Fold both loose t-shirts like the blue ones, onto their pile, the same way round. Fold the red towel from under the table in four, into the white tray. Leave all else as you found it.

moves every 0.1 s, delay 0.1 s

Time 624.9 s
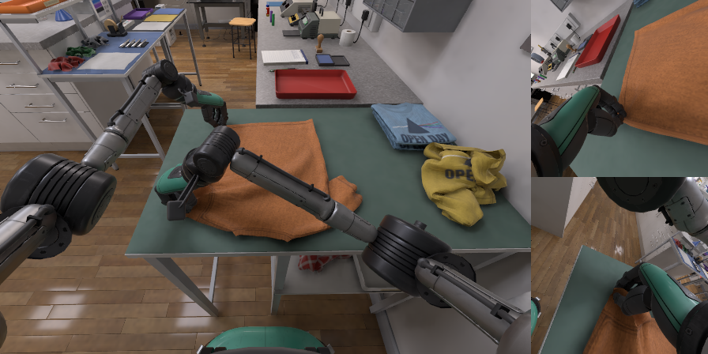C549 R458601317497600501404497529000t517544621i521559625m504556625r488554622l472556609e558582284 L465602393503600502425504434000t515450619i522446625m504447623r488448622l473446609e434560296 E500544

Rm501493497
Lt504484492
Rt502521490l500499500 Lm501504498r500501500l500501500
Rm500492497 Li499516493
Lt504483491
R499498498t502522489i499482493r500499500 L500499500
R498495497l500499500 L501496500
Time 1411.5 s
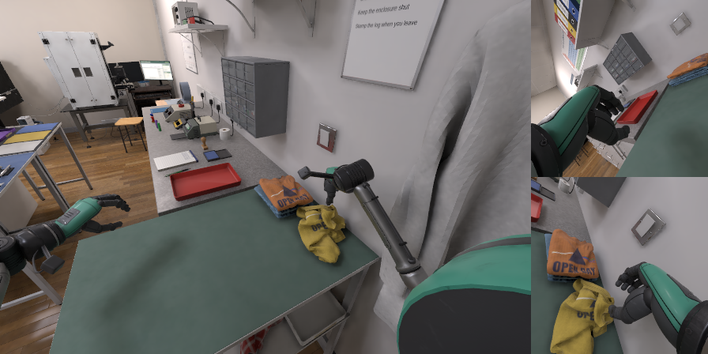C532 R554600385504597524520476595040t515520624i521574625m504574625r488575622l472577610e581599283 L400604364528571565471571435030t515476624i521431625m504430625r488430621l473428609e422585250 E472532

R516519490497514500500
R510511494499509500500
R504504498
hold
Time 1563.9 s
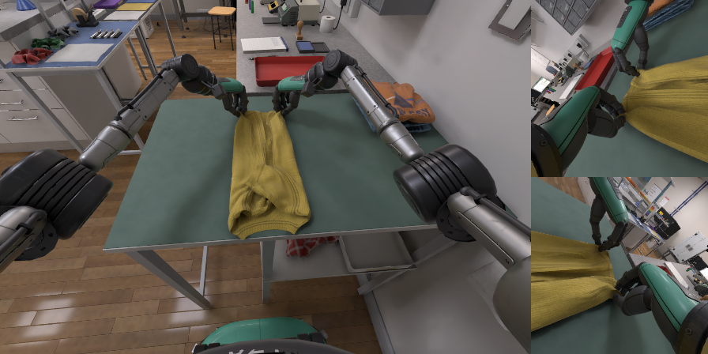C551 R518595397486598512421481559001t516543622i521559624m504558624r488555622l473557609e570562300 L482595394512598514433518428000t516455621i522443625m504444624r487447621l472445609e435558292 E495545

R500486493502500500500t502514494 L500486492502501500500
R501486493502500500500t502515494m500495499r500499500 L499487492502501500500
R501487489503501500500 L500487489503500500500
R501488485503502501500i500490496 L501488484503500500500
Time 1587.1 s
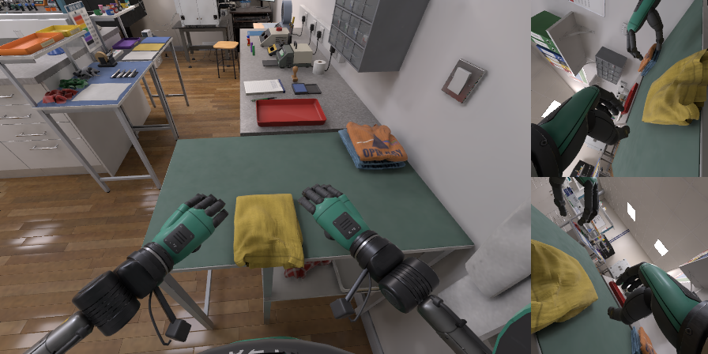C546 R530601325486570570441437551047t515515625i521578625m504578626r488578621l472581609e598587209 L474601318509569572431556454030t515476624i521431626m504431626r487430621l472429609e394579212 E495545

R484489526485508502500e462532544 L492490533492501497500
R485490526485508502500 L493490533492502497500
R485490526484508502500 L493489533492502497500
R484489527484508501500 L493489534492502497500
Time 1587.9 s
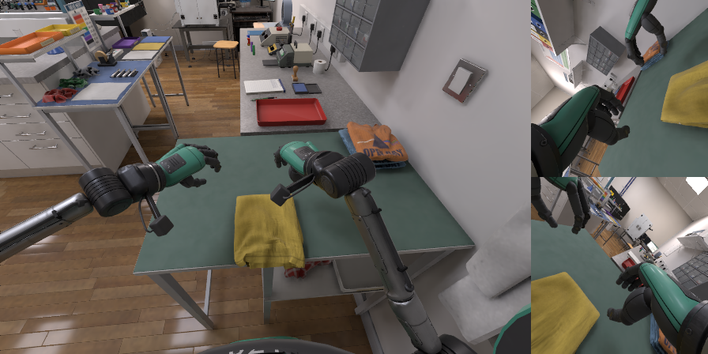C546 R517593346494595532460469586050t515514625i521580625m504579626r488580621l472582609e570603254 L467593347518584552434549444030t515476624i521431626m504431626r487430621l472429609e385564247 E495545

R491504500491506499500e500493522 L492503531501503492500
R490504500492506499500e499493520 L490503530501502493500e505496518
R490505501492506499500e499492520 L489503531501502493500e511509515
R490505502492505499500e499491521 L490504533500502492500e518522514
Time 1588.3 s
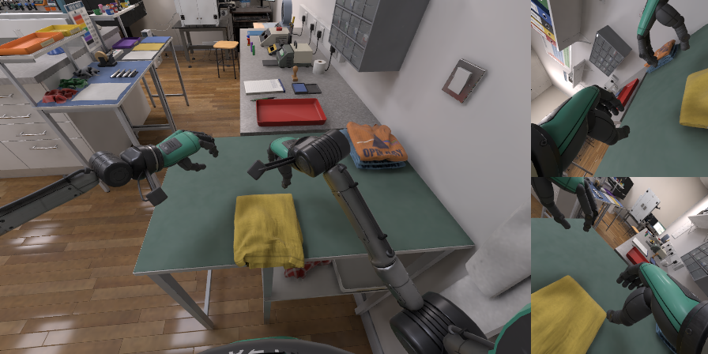C546 R512594348497598519469482593057t514510625i521583625m504583626r488584621l472586609e569599265 L463594361529581551437556446030t515476624i521431626m504431626r487430621l472429609e387560256 E495545

R490505502491505499500e498490521 L490504534501503492500e524528515
R490505502491506499500e496489521 L490504533501503493500
R490505502491506499500e496489520 L489503533501503493500
R490505502491506499500e496488519 L489503533501502492500
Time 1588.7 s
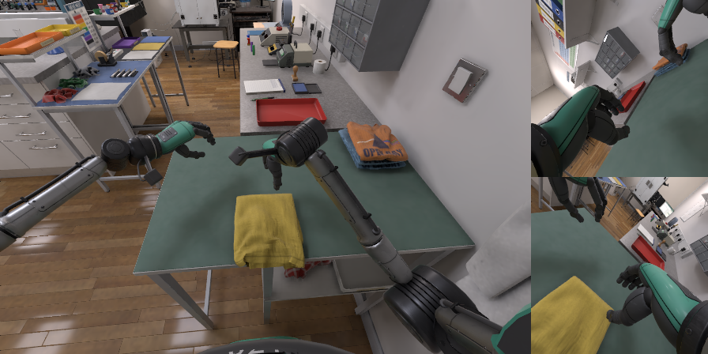C546 R508597348500600505477495597057t514510625i521583625m504583626r488584621l472586609e568595274 L459595376540577549442563449030t515476624i521431626m504431626r487430621l472429609e397570263 E495545

R490505501491506500500e495488518 L489504534501502492500
R490505501492506500500e495488516 L490504533501502493500
R494504501494504499500e496492511 L494503521501501496500
R498500501 L497501508
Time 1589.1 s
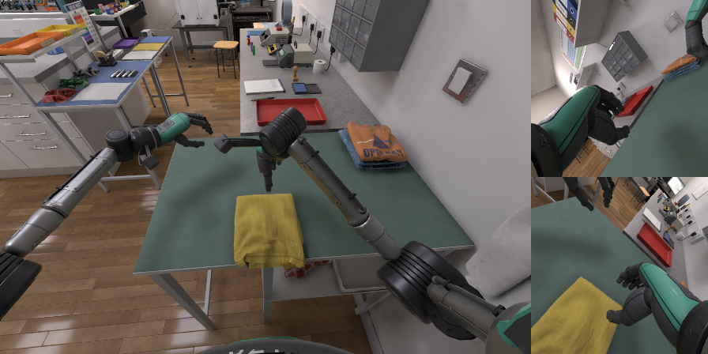C546 R503599348501600492486508599057t514510625i521583625m504583626r488584621l472586609e566590282 L455597390551571548448570452030t515476624i521431626m504431626r487430621l472429609e411574275 E495545

hold
hold
hold
hold
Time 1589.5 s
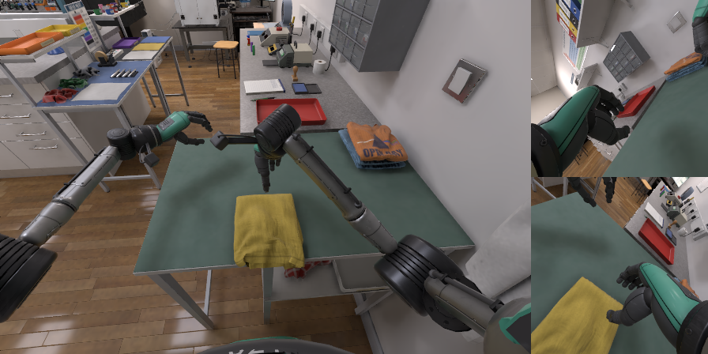C546 R503599348502599490487511599057t514510625i521583625m504583626r488584621l472586609e566589284 L454597392552570549448571452030t515476624i521431626m504431626r487430621l472429609e413574277 E495545

hold
R501500501 L500501501
hold
hold
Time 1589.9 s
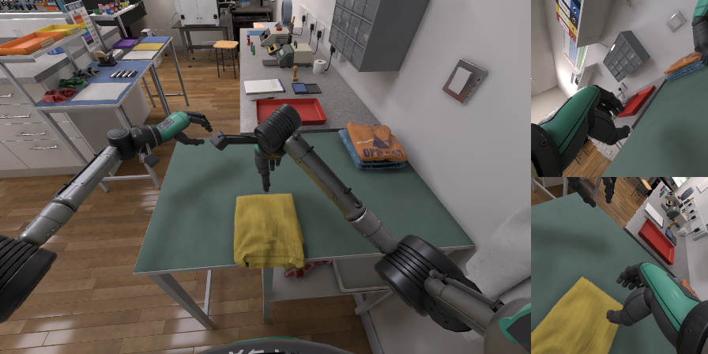C546 R503600348502599490487511599057t514510625i521583625m504583626r488584621l472586609e566589283 L454598392552570549448571452030t515476624i521431626m504431626r487430621l472429609e413574277 E495545

hold
R500504500e497507498 L500504500e508512500
R500513500e492518495 L500512500e517528500
R500521500e490527494 L500522499499500500500e521537500
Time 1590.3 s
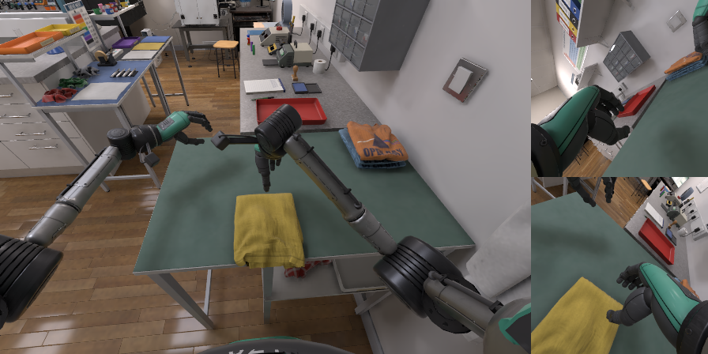C546 R503600348502599490487510599057t514510625i521583625m504583626r488584621l472586609e564590282 L454598392552570549448571452030t515476624i521431626m504431626r487430621l472429609e417577277 E495545

R499523500e490529494 L499524500e520537501
R499521500e491528496 L499522501e517533502
R500516500e490526498 L500515501e513530502
R500508499e490519498 L500506500e511523501
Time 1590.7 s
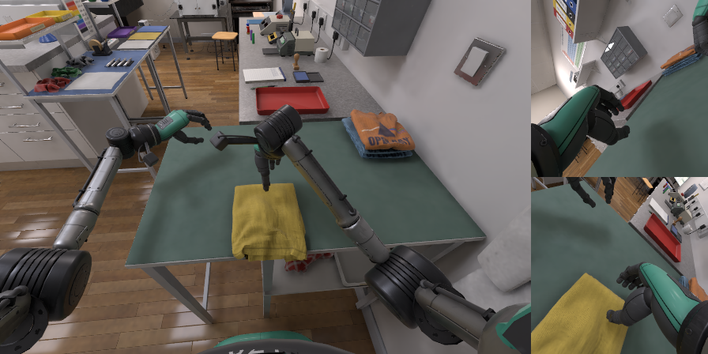C548 R503601346502599489487511599057t514510625i521583625m504583626r488584621l472586609e561591278 L454599390552571548448571452030t515476624i521431626m504431626r487430621l472429609e424580275 E495545

R500500499e493508498 Le507510501
hold
hold
hold
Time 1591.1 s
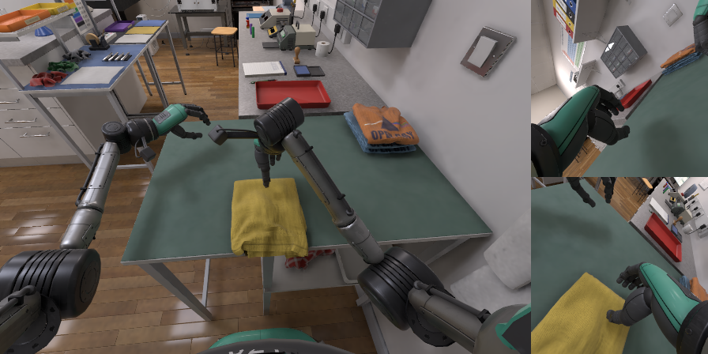C548 R503598345502599490487510599057t514510625i521583625m504583626r488584621l472586609e558593277 L454596389552571548448571452030t515476624i521431626m504431626r487430621l472429609e427583275 E495545

R500502500t501500500l500499500
R500507501e506499501
R500512501499501500500e513498503
R500513500e515497505
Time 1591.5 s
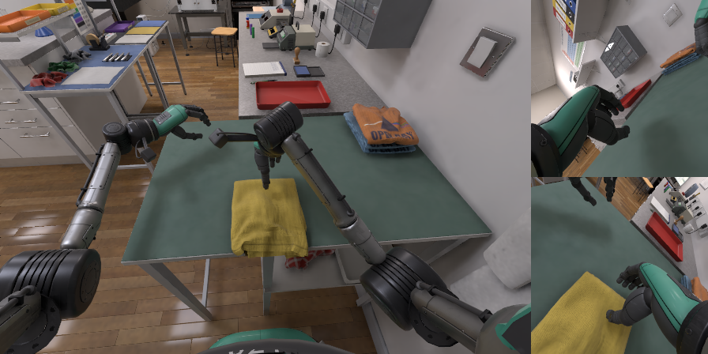C548 R503601345502599489488511599057t515510625i521583625m504583626r488584621l472585609e561593277 L454596389552571548448571452030t515476624i521431626m504431626r487430621l472429609e427583275 E495545

R500514500499500500500e515496505
R500514501499500500500e514495504
R500514501499501500500e512495504
R500514500499501500500e508498501
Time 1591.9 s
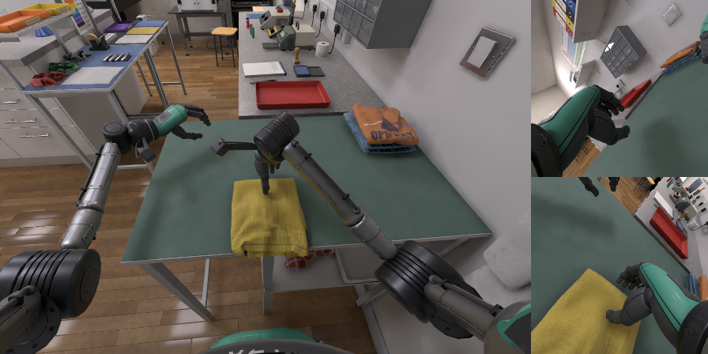C548 R503607345502599488488512599057t515510625i521583625m504583626r488584621l472585609e566591279 L454596389552571548448571452030t515476624i521431626m504431626r487430621l472429609e427583275 E495545

R500514500498500501500
R500508500
R500502500500500500500t500501500
hold
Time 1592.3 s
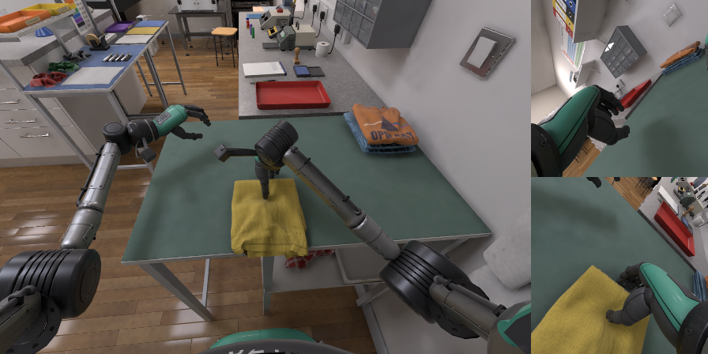C548 R503611346501599486488514598058t515510625i521583625m504583626r488584621l472585609e568591279 L454596389552571548448571452030t515476624i521431626m504431626r487430621l472429609e427583275 E495545

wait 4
Rt499501500
hold
Rt500503500i500497500m500498500r500497500l500498500
Ri500498500m500499500r500494500l500494500
R500501499t501509499i500495500m500497499r500494500
Rt500501500i500499500m500499500r500498500l500499500
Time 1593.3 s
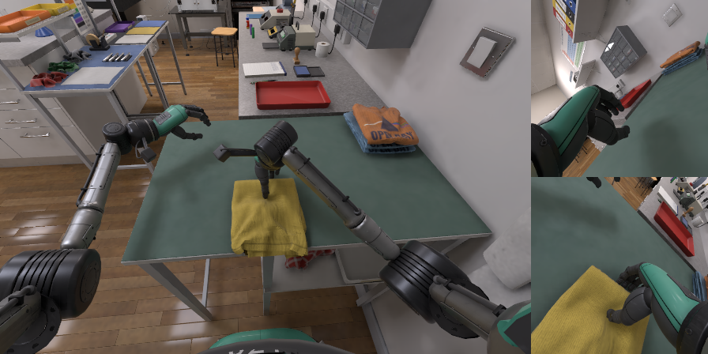C548 R503611346502599486488514598054t515512625i521581625m504582626r488580621l472581609e568591279 L454597389552571548448571452030t515476624i521431626m504431626r487430621l472429609e427583275 E495545

Rt500506500i500496500m500497500r500496500l500497500
Rt500501500i500499500r500501500l500501500
R500500500499500500500t500505500i500497500m500499500r500496500l500496500
Rt501514498i500493499m500497499r500496500l500496500
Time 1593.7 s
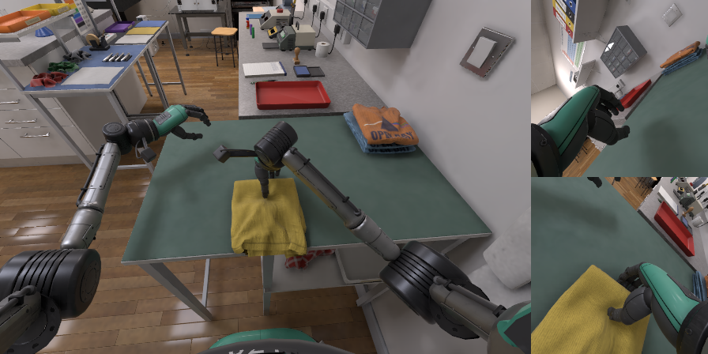C548 R503611345502599485488515598048t515515624i521577625m504579625r488577621l472579609e568591279 L454597389552571548448571452030t515476624i521431626m504431626r487430621l472429609e427583275 E495545

R500500500499500500500t502523495i500488498m500494498
R500500499499500500500t502529492i499485497m500491498r500496500l500497500
R500501499499500500500t502522494i499487498m500491499r500496500l500495500
R500501499499500500500t501512497m500493500r500494500l500494500
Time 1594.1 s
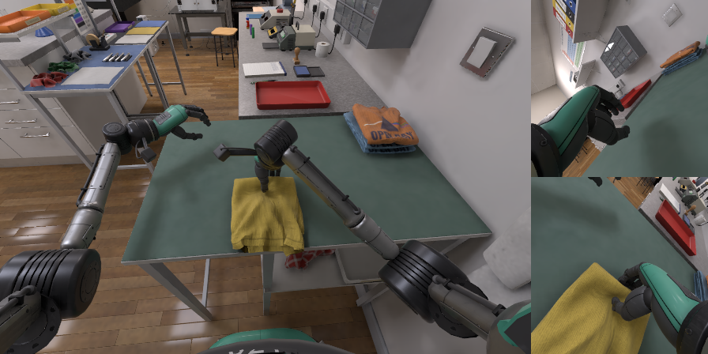C548 R503611345502599484488516598011t516541619i520563623m504570623r488571621l472573609e567591279 L454597389552571548448571452030t515476624i521431626m504431626r487430621l472429609e427583275 E495545

R500500499498500500500t500505499m500495500r500494500l500493500
R500500500498500499500t500502500m500496500r500493500l500494500
R500501500498500499500t500500501i500496500l500495500
R500501499498500500500r500496500
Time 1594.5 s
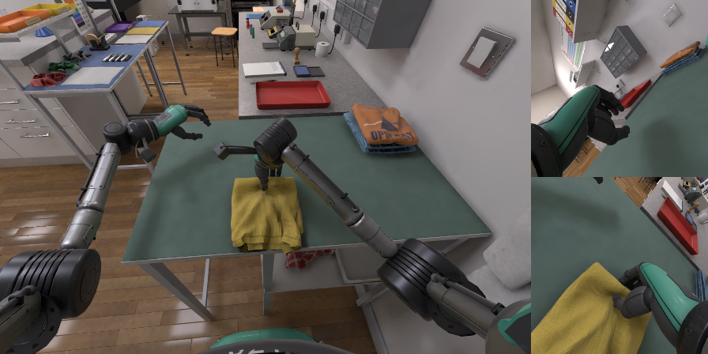C548 R503611345502598482489518598008t516540620i520562624m504565624r488564622l472566609e567591279 L454597389552571548448571452030t515476624i521431626m504431626r487430621l472429609e427583275 E495545

R501501499498500500500t500504499i500494499m500498500l500497500
R500501499498500500500t500507498i500493498m500497500r500497500
R500501499498500500500t501510497i500492498m500496500l500498500
R500501499497500499500t502516494i500488496m500495499
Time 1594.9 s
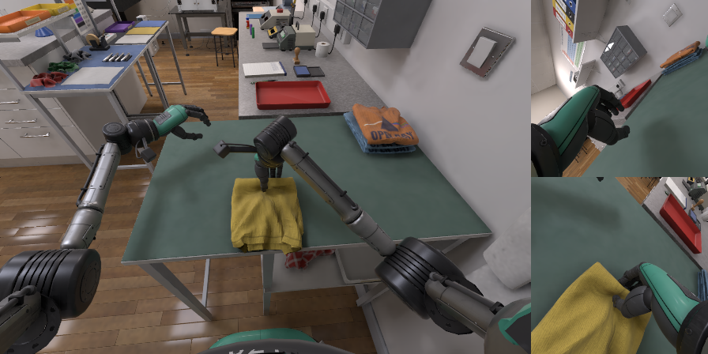C548 R503611344502598479489521597007t516540621i520561624m504563624r488561622l472563609e566590280 L454597389552571548448571452030t515476624i521431626m504431626r487430621l472429609e427583275 E495545

Rt502518492i500487495m500494498r500498500l500498500e502496506
R500501500498500500500t502519491i500485495m501494498r500498500
R500501500498500500500t502519491m501494498r500498500l501498500
R500501500498500500500i499485495r500498500
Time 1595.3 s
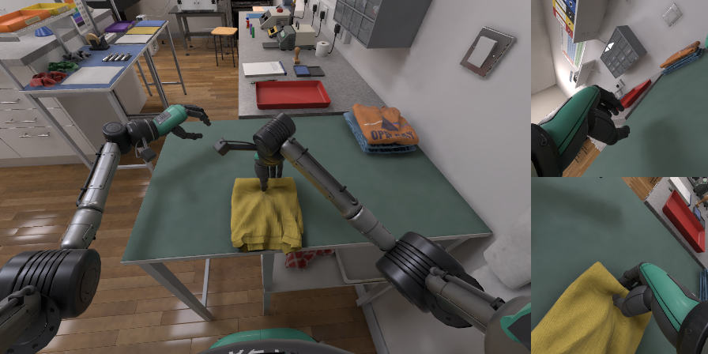C548 R503611344503597475489525596004t517542621i521561625m504561624r488559622l472561609e566589282 L454596389552571548448571452030t515476624i521431626m504431626r487430621l472429609e427583275 E495545

R500501499t501520491i499484495m500493498r500498500l500498500
Rt501519491i499485495
Rt502520491i499484495r500498500
Rt502521490i499483494m500493497r500498500l500498500
Rt502522490
Rm500492498r500498499
Rm501492497
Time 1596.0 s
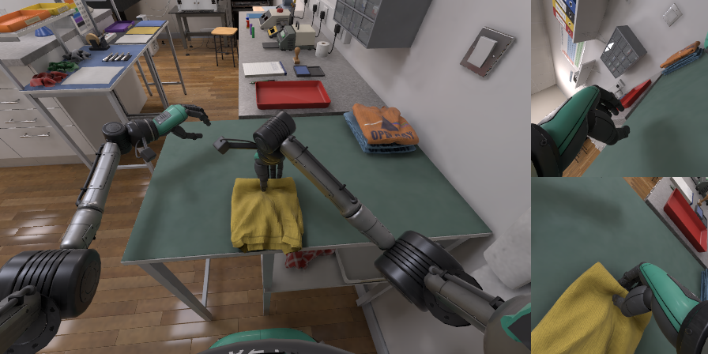C548 R503611344503597474489526596004t517541622i520560625m504560625r487556622l472557609e566589282 L454596389552571548448571452030t515476624i521431626m504431626r487430621l472429609e427583275 E495545

Rt502523489i500482493r500498499l500499500
Rr500498500
Rm500492497
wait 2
R500494499501500500500
R500487499502500500500
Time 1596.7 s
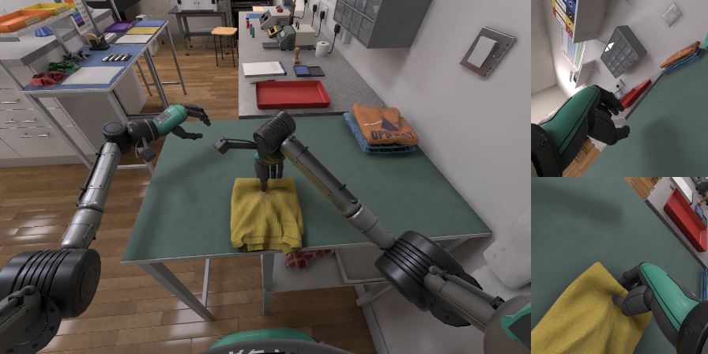C548 R503610344503597475489525596003t517541622i522560625m504559625r487555622l472556609e566589282 L454596389552571548448571452030t515476624i521431626m504431626r487430621l472429609e427583275 E495545

R500483499502500500500
R500481499502500500500 L500499499
R500482500502500500500l500499500
R500482500503500501500t501524489
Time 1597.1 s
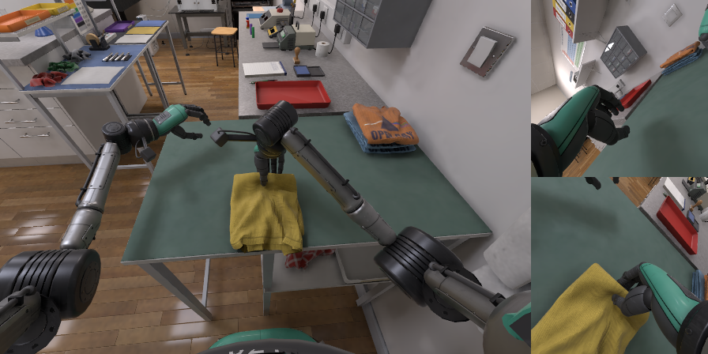C548 R503603344503597478489522597003t517541622i522560625m504559625r487555622l472556609e566587284 L454596389552571548448571452030t515476624i521431626m504431626r487430621l472429609e427583274 E495545

R500480500504500501500
R500478501506500501500i498482493
R500478501507500501500i498481493m501491496r500498500
R501478500507500500500
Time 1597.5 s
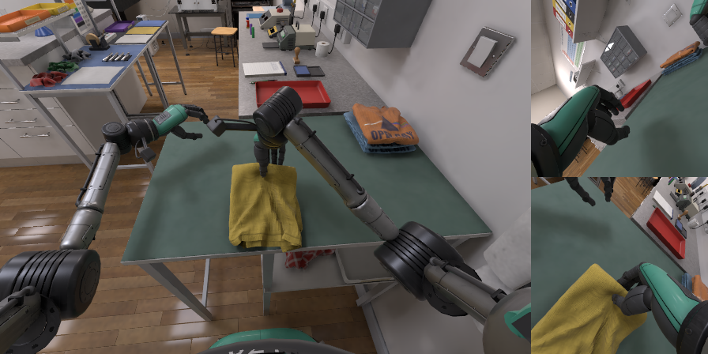C548 R503594345501599486488514598003t517542622i522560626m504560625r487554622l472555609e566586285 L454596389552571548448571452030t515476624i521431626m504431626r487430621l472429609e427583274 E495545

R501478500507500500500
R500478501507500501500t501524488l500499500
R500478501506500501500
R501479501506500501500
